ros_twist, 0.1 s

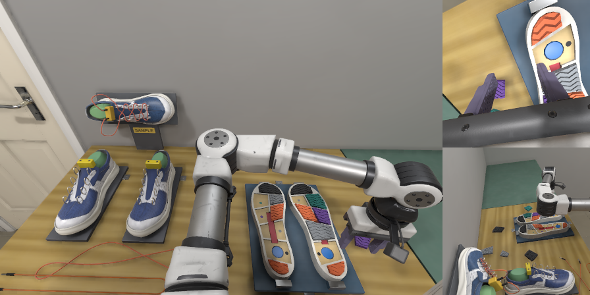R 326 -439 874, 0 1 -100, 55 84 0, 59. Base. Camera 249 -35 1367, 72 -32 -62, -40 -91 0

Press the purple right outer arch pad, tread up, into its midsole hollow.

twist: {linear: {x: 0.014, y: -0.078, z: -0.007}, angular: {x: -0.05, y: -0.02, z: 1.34}}
gripper: {position: 0.059}
cmd_vel: {linear: {x: 0.000, y: 0.000}, angular: {z: 0.00}}
